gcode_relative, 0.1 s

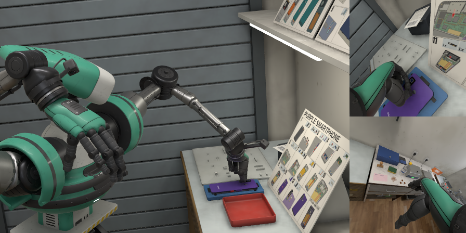R 415 -412 1301, 0 0 -100, 100 0 0, 96, tips 15 -12 123, 21 106 124, 4 106 125, -13 107 122, -28 104 102. L 334 551 871, 1 -1 -100, 25 -97 1, 0, tips 17 -39 106, 19 -51 107, 6 -44 71, -10 -40 63, -21 -39 57. Base. Camera 997 -1182 1650, -45 85 -27, 89 44 -9

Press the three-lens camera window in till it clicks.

T2 G91 G1 X0.2 Y0.0 Z-2.0 A0.0 B0.0 C0.0 S0.3
T2 M100 (thumb) 0.9 -1.1 0.0
T2 M100 (ring) 0.0 -0.5 -1.0
